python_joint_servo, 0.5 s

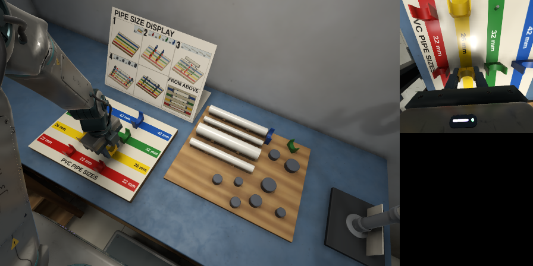R joints -25 32 4 125 -6 23 -55, 412 195 858, 0 0 -100, 100 0 0, 35. Torso joints 537. Base. Camera 209 -158 1493, 53 17 -83, 43 -90 9
arm.servo_j([-0.441, 0.557, 0.077, 2.190, -0.113, 0.396, -0.963])
arm.gripper.move(0.035)
torso.move(0.537)
base.move(0.000, 0.000, 0.000)

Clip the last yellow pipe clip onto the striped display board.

arm.servo_j([-0.449, 0.586, 0.071, 2.188, -0.119, 0.368, -0.955])
arm.gripper.move(0.000)
